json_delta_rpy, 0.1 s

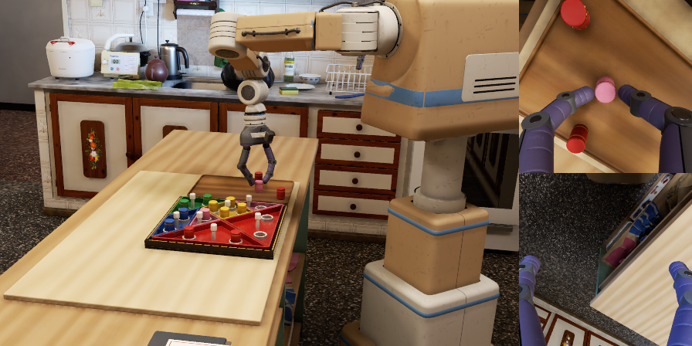R 400 -89 1172, 0 0 -100, 0 100 0, 126, tips 0 -74 146, 0 74 147. L 325 347 891, -16 -1 -99, -5 100 -1, 23, tips 0 21 146, 0 -19 146. Base. Camera -1087 1093 1430, 84 -45 -31, -46 -89 3

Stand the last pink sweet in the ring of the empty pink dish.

{"left": {"grip": 0.13, "thumb": {"thumb_x": 0.0, "thumb_y": -1.5, "thumb_z": 0.0}, "index": {"index_x": 0.0, "index_y": 2.6, "index_z": 0.0}}}
